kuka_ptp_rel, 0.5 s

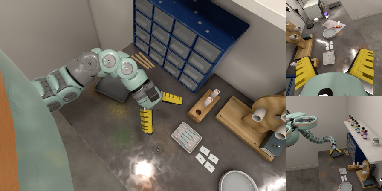R joints 54 13 2 17 -56 -30 -105, 319 -489 217, -61 -61 -50, -68 73 -7, 87. Torso joints 810. Camera 171 -402 699, 42 -4 -91, -1 -100 4

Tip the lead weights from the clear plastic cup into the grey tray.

PTP_REL {A1 0.60, A2 -3.54, A3 -1.84, A4 2.18, A5 -6.06, A6 1.14, A7 -2.98}
